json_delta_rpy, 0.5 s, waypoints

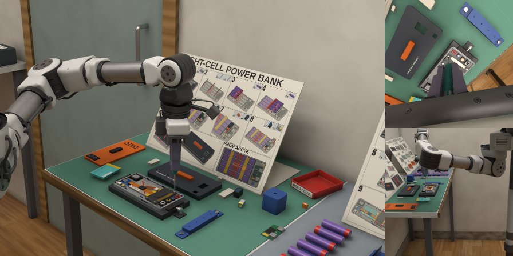R 659 -35 956, 0 0 -100, -41 -91 0, 14. Base. Camera 132 -912 1466, 51 77 -38, 84 -53 3

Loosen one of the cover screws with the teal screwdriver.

{"arm": {"position": {"x": -0.1, "y": 0.1, "z": -5.6}, "rotation": {"roll": 0.1, "pitch": 0.0, "yaw": 22.9}, "grip": 0.00}, "base": {"forward": 0.1, "left": 0.0, "turn_left": 0.0}}
